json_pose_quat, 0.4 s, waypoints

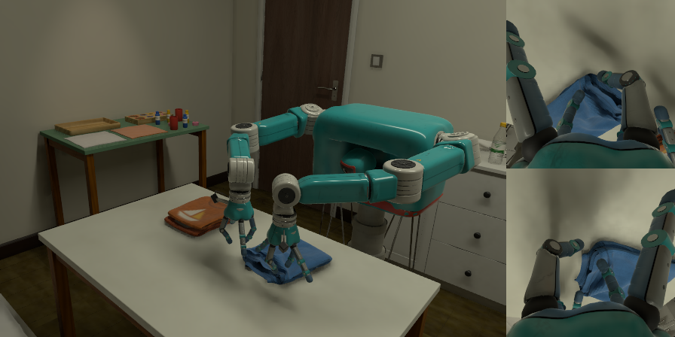R 576 -113 71, 3 -1 -100, -84 54 -3, 30, tips 0 -21 123, 95 0 110, 0 22 123, -95 0 110. L 585 64 70, 0 1 -100, 100 -7 0, 30, tips 0 21 123, 96 0 109, 0 -21 123, -92 0 112. Base. Camera 1293 643 655, -67 -66 -33, -71 71 3
{"right": {"position": [0.576, -0.113, 0.071], "rotation": [0.009, -0.481, 0.877, -0.011], "gripper": 0.030, "thumb": [0.000, -0.021, 0.123], "index": [0.095, 0.000, 0.110], "middle": [0.000, 0.022, 0.123], "ring": [-0.095, 0.000, 0.110]}, "left": {"position": [0.585, 0.064, 0.070], "rotation": [0.002, -0.733, -0.680, -0.002], "gripper": 0.030, "thumb": [0.000, 0.021, 0.123], "index": [0.096, 0.000, 0.109], "middle": [0.000, -0.021, 0.123], "ring": [-0.092, 0.000, 0.112]}, "base": [0.000, 0.000, 0.000]}

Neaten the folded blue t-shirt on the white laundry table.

{"right": {"position": [0.559, -0.129, 0.086], "rotation": [0.006, -0.366, 0.931, -0.003], "index": [0.097, 0.000, 0.108], "ring": [-0.097, 0.000, 0.108]}, "left": {"position": [0.565, 0.088, 0.087], "rotation": [0.002, -0.552, -0.834, 0.002], "gripper": 0.029, "ring": [-0.095, 0.000, 0.109]}}
